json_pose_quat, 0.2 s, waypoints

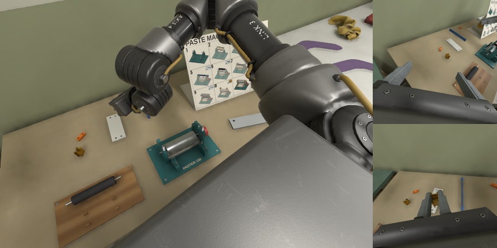R 546 -91 1001, 79 26 -55, 31 -95 -1, 17. L 528 347 990, 47 -67 -57, -82 -57 0, 110. Base. Camera 109 -44 1394, 47 -34 -81, -59 -80 0
{"right": {"position": [0.546, -0.091, 1.001], "rotation": [0.077, -0.869, -0.137, -0.469], "gripper": 0.017}, "left": {"position": [0.528, 0.347, 0.990], "rotation": [0.215, 0.786, -0.409, 0.410], "gripper": 0.110}, "base": [0.000, 0.000, 0.000]}

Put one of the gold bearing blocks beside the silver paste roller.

{"right": {"rotation": [0.076, -0.869, -0.137, -0.469], "gripper": 0.000}, "left": {"position": [0.528, 0.348, 0.990]}}
